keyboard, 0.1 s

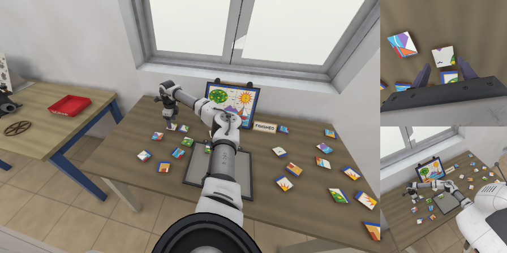R -107 585 615, 0 100 0, 23 0 97, 66. Base. Camera 633, 0 71 70, 100 0 0

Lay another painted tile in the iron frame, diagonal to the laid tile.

> f2 w1
